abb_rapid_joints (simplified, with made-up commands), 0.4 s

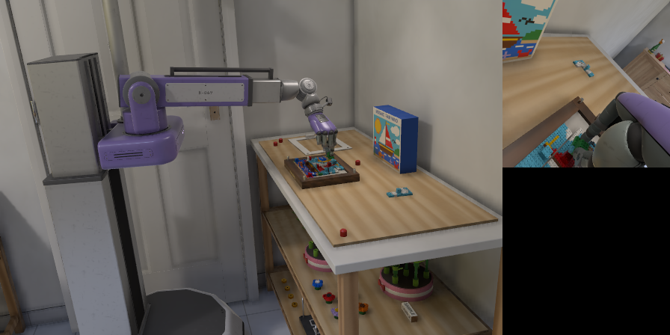R joints -12 84 83 -37 -78 85, 655 25 88, 0 1 -100, 39 -92 0, 0, tips 15 42 122, 15 65 123, 6 35 80, -8 30 71, -18 31 63. Torso joints 653. Base. Camera 384 -1516 582, 0 95 -33, 100 -3 -8
MoveAbsJ [-12.3,83.5,82.6,-36.8,-78.0,85.3], v10, fine, tool0;
g_MoveTo 0.0;
Set_thumb [15.4,41.7,122.1];
Set_index [15.3,65.3,122.6];
Set_middle [6.0,34.7,80.1];
Set_ring [-8.3,29.6,70.8];
Set_little [-17.7,31.3,63.5];
Set_torso [653.2];
Set_base [0.0,0.0,0.0];

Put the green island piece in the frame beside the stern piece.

MoveAbsJ [-6.1,81.3,68.5,-37.8,-80.2,91.4], v300, fine, tool0;
g_MoveTo 0.1;
Set_thumb [15.2,47.4,120.1];
Set_index [15.8,61.6,121.7];
Set_middle [6.2,33.4,78.2];
Set_ring [-8.6,29.3,70.1];
Set_little [-17.0,31.5,64.1];
Set_base [0.0,0.2,0.0];
